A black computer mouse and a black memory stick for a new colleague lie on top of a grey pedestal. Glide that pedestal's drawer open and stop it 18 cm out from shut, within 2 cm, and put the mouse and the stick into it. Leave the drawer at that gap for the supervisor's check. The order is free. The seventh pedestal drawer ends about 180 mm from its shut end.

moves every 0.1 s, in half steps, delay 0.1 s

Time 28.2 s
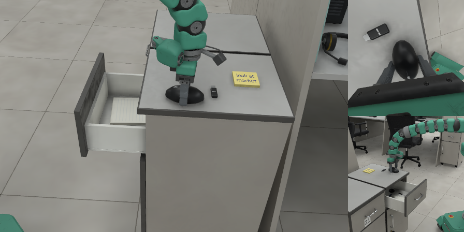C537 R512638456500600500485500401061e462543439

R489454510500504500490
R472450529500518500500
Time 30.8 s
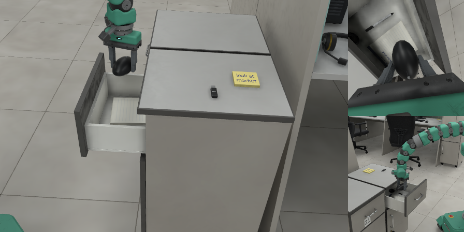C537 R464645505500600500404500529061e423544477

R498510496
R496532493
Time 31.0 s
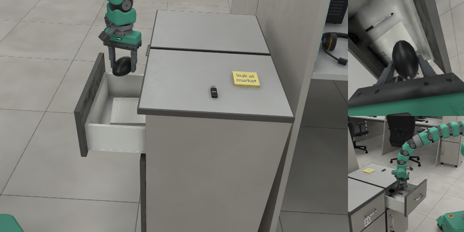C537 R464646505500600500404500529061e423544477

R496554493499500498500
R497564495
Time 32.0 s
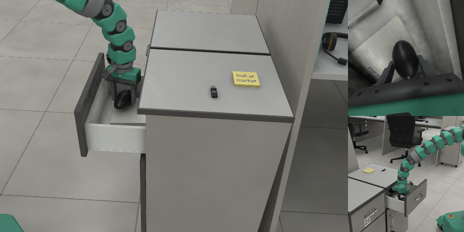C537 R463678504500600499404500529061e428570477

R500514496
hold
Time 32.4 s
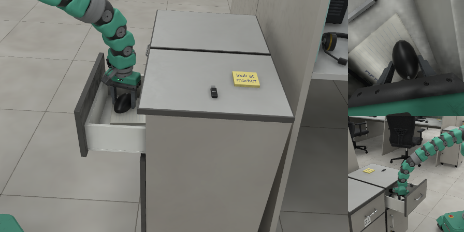C537 R463681504500600500404500529061e428574477

R500498500500500500515
hold
hold
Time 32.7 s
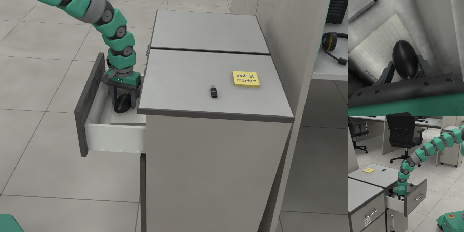C537 R463681504500600500404500529062e428574477

hold
R500492500
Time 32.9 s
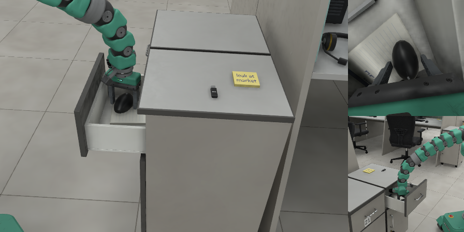C537 R463682504500600500404500529076e428574477

R500470500
R499442498
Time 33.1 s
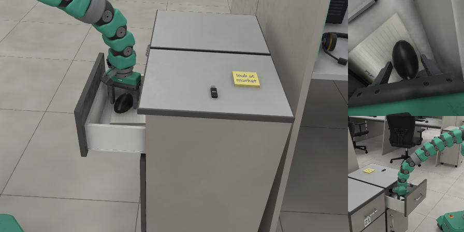C537 R463681504500600500404500529076e428574477

R497414499
R499394503
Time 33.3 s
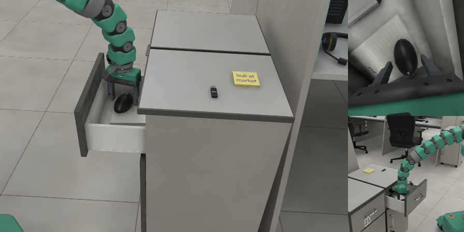C537 R463676504500600500404500529076e429568477

R497388499
R502384499
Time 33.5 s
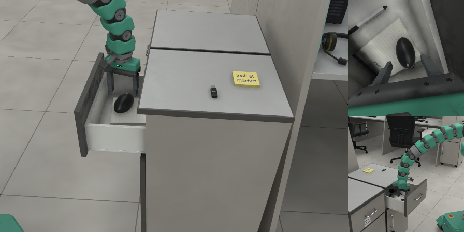C537 R463666504500600500404500529076e429556477

R507386496500498500500
R518390491502496499500
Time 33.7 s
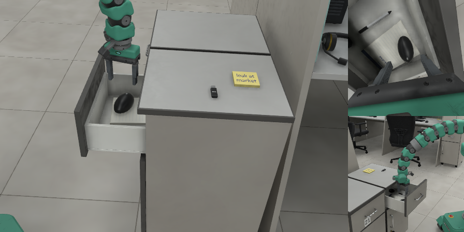C537 R463654504501600500404500529076e430545476

R536400478505496497500
R556416464507494496500
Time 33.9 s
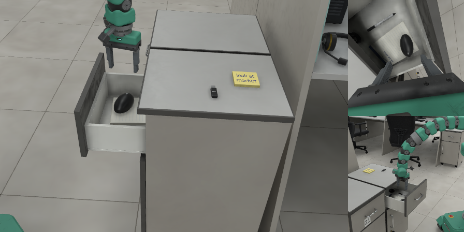C537 R465642503501600502404501528076e431534474

R575440452509494496500
R585462447510494493500
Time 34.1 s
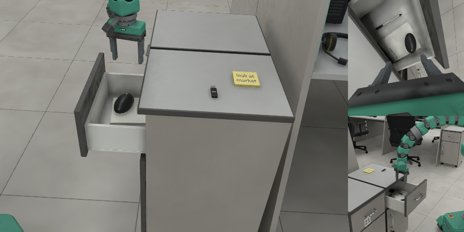C537 R470633499503600505403502526076e434526468

R590482443510494493500
R592494442512492492500
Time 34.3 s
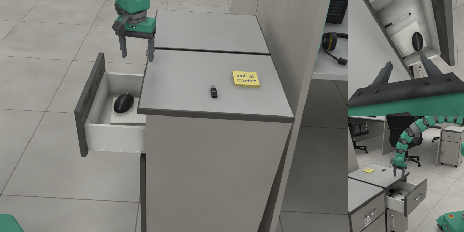C537 R479629494505600508403503524076e439523462

R594500443513492494500
R593498443513494494500
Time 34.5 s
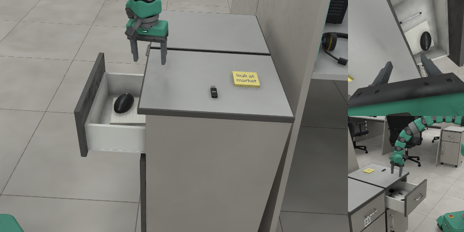C537 R489629487507599512402505521076e444525455

R592500442512494492500
R591500440512494492500
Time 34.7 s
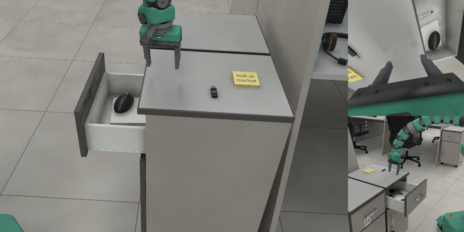C537 R499629481509598517402505519076e450527449

R591500440513492494500
R591500440511492495500
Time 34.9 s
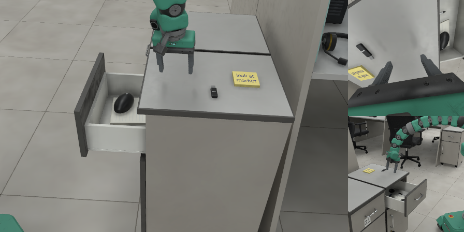C537 R509629475511597521402508517076e455531443

R585502447510496493500
R577506453506498495500
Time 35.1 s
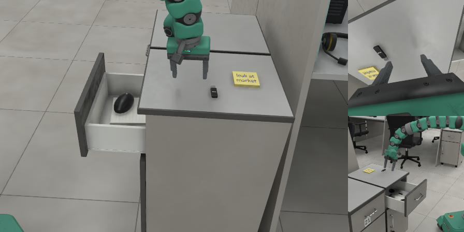C537 R519629468512596526401509514076e460536436

R563514465505498497500
R546524480e530570465
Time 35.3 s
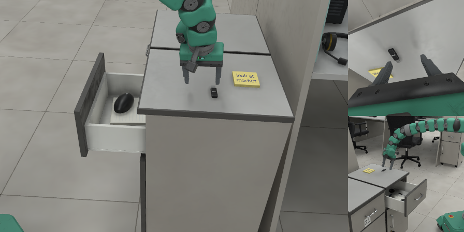C537 R527630463513595528401510513076e464543431

R523522493e518540478
Re507516492
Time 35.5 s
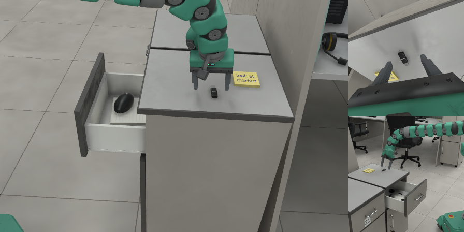C537 R532633461513595529401510512076e468551428

R501498502
hold
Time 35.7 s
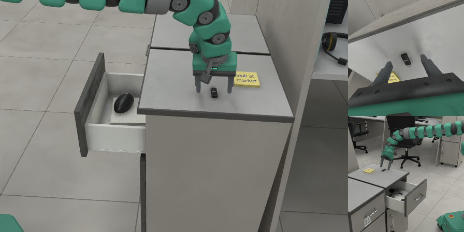C537 R533634461513595529401510512076e469553426

hold
hold
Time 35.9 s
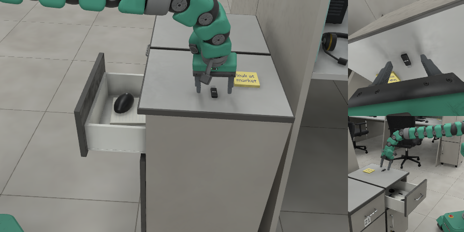C537 R533634460513595529401510512076e469553426

hold
R498498501
hold
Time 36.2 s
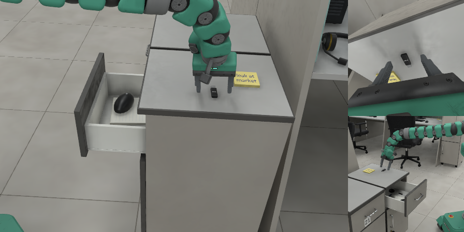C537 R533634461513595529401510512076e469553426

hold
hold
R500498500500500500466
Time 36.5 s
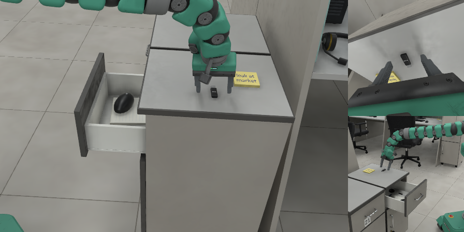C537 R533634461513595529401510512076e468553427

R499500503
R500504504e502502499
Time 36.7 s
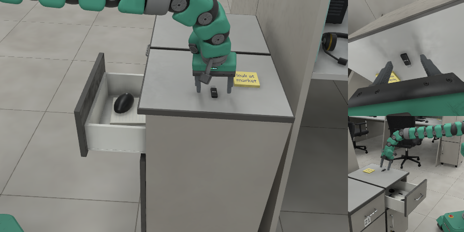C537 R533634461513595529401510512059e468554427

R500504504e506496495
R502504504501498497500e507502496
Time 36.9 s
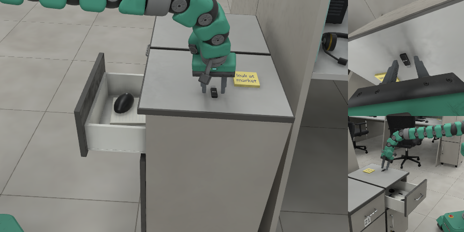C537 R533635462513595529401510512042e469554427

R502504504e506502495
R500508500e505506496
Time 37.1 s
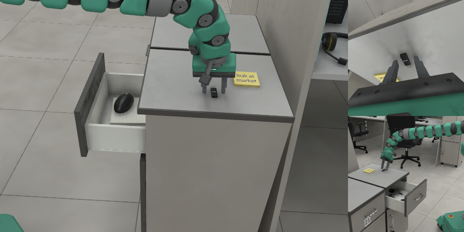C537 R533636462514595530401511511042e469554426

R499504498e507504492
R496510502e506510495
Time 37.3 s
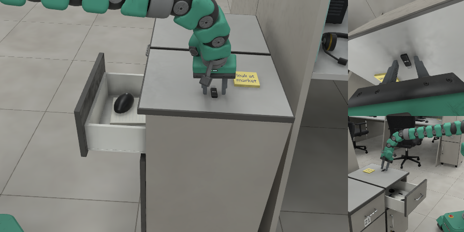C537 R534637462514594530401511511042e470554426

R500498500e497506504
Re495506507
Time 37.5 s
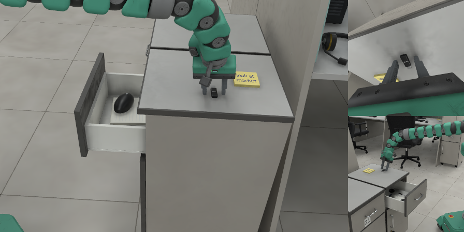C537 R534637462514594530401511512041e470554425

hold
R499498498
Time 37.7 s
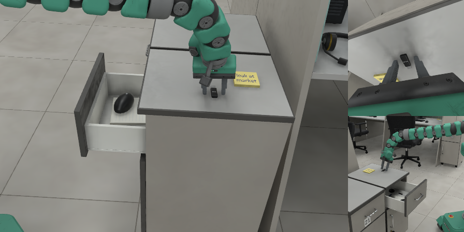C537 R534637462514594530401511512042e470555426

hold
hold
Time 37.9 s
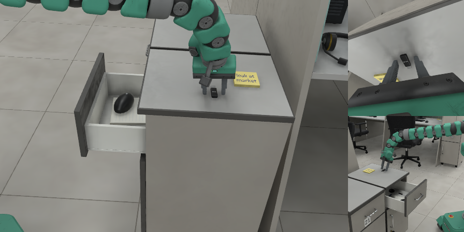C537 R534637462514594530401511512042e470555426

R499496498
hold
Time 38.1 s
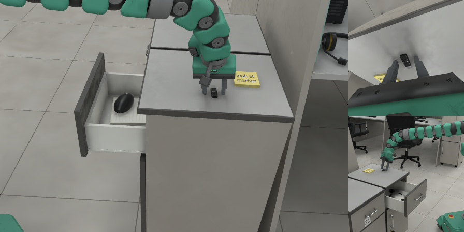C537 R534637462514594530401511512042e470555426

hold
R498496501
hold
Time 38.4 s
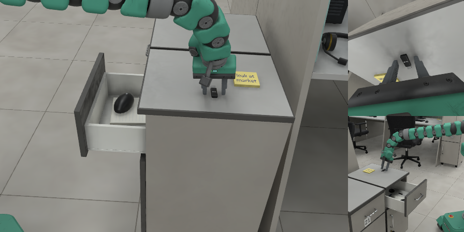C537 R534637462514594530401511512042e470555426

hold
R497496499500500500460
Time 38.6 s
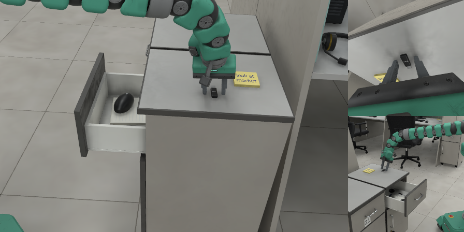C537 R534637462514594530401511512042e470554426

R497496499500500500460
R499496498500500500460
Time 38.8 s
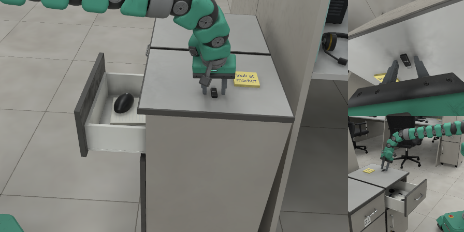C537 R534637462514594530401511512042e470554426

R499500498500500500481
R497496499
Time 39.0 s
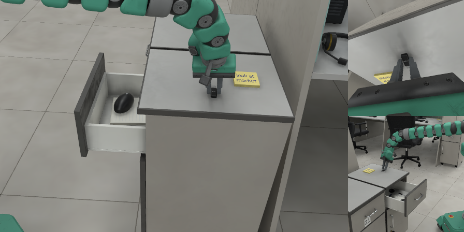C537 R534636462514594530401511512017e470554426

R493478495
R484458490
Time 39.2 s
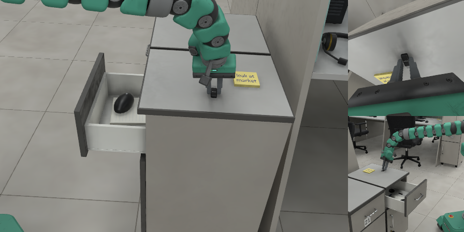C537 R534636462514594530401511512017e470553426

R463452498500502500500
R441462511e465422528
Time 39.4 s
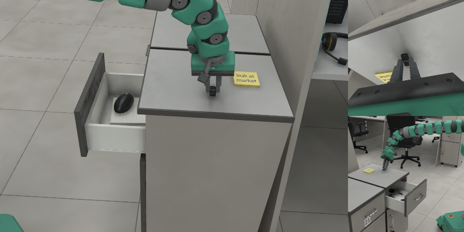C537 R532633461515594530401512512017e469546426

R426474523498504501500e451434537
R414488529498506501500e451442535
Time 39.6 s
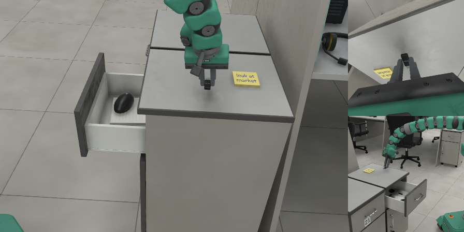C537 R527628462515594530401511513017e466537428

R406492535499506503500e454444525
R403494539499508503500
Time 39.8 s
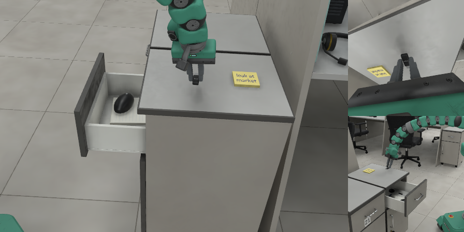C537 R518627465515594530402511515017e461530431

R400494538498508501500
R399492539498508501500
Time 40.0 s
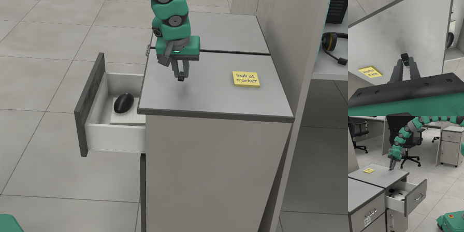C537 R508627470516594529402511518017e456524433

R400494538499508503500
R400494538501508502500
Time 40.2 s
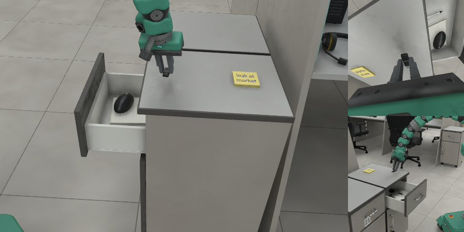C537 R497627474517594528403512521017e451519436

R402500537501506502500
R407510537501508502500
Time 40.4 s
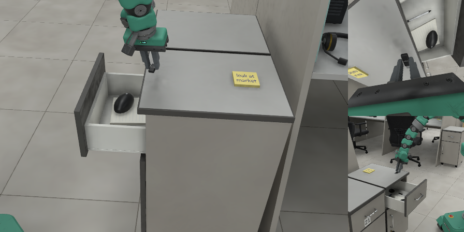C537 R486627478517595528403511524017e446515439

R419532531499508503500
R440556523
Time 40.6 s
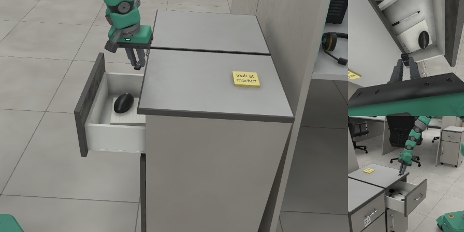C537 R477628482518594527404511526017e441514444

R466570512500504500500
R485564505
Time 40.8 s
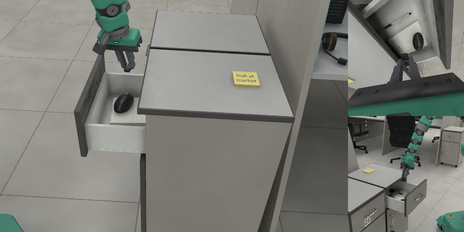C537 R470634485518595526405510528017e438517449

R496542500
R499518498
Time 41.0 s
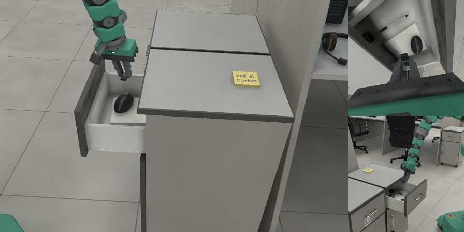C537 R468641486518595526405510529017e438524451

hold
hold
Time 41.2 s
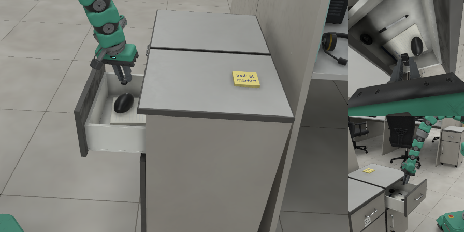C537 R468644486518595526405510529017e439526451

hold
R500522496
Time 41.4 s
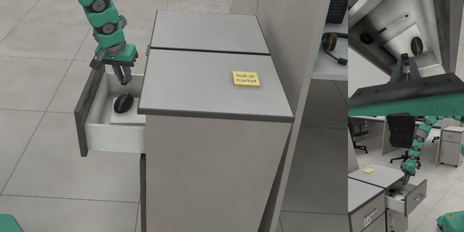C537 R468644486518595526405510529017e438526451

R498548492502498499500
R497566495502498499500
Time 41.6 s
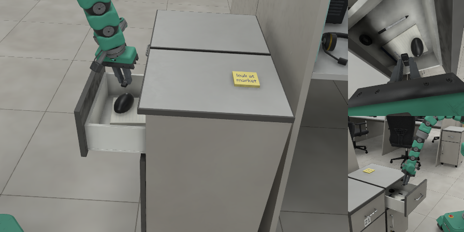C537 R468647485518595526405510529017e439528451

R499566498e485572505
R500570500e477576520
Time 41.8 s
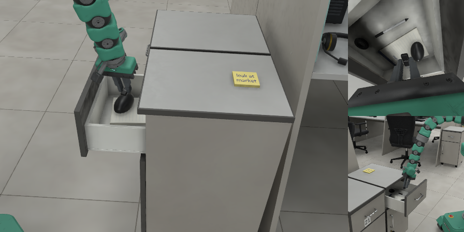C537 R468655485518595527405510529017e438536449

R498572496e464580522
R499566498
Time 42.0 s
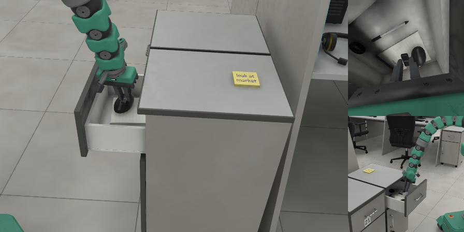C537 R468663485518595527405510529017e436544451

R504562498
R500554500
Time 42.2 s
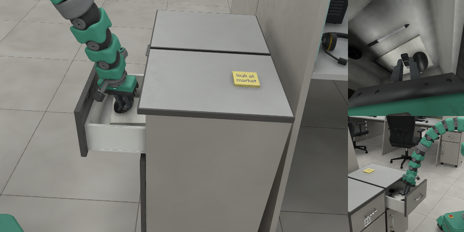C537 R468670484518595527405510529017e432552454

R503542501
R499532503
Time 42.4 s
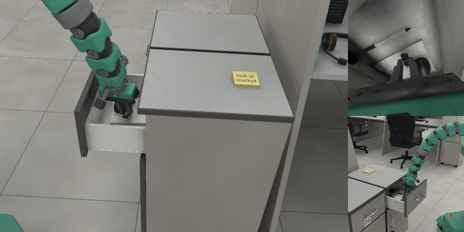C537 R468676484518595527405510529017e429560456

R498522501
R498508501
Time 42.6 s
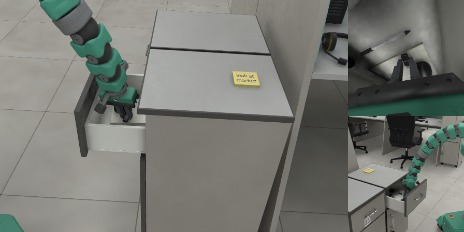C537 R468680484518595527405510529017e427564458

hold
hold
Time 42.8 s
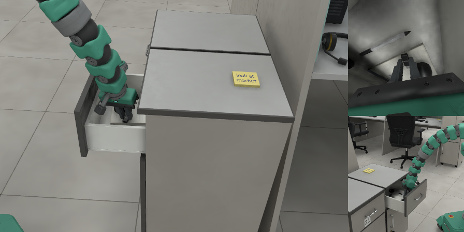C537 R468680484519594527405511528017e426565458

R500498500
hold
hold
hold
R500498500
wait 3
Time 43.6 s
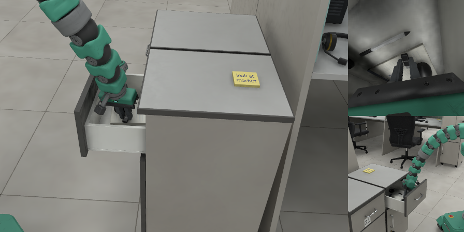C537 R468680484518595527405510528017e426565458

R500498500500500500515
hold
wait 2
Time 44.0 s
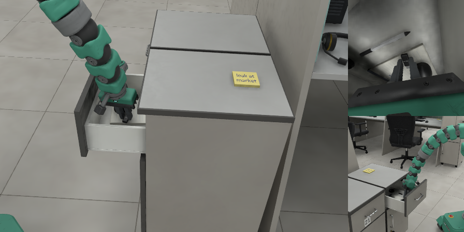C537 R467680484518595527405510528021e426565458

R501488502
R501464502
